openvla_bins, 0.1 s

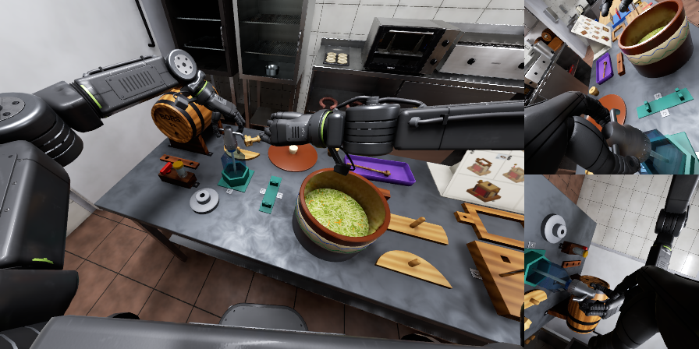R 34 -100 415, -18 -34 92, -98 16 -13, 36, tips 12 6 104, 13 73 105, 5 37 62, -8 34 56, -18 32 50. L -105 -133 551, 0 66 75, -100 6 -5, 51, tips 20 -7 104, 16 -72 105, 5 -68 104, -8 -34 52, -18 -33 47. Base. Head 3 49. Camera 548, 0 -66 -75

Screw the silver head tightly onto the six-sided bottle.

128 128 128 128 128 128 116 128 128 128 128 128 128 128 128 128 128 128 128 128 128 128 128 128 128 128 118 117 183 127 131 128 128 126 128 128 126 128 128 128 128 128 128 128 128 128 128 128 128
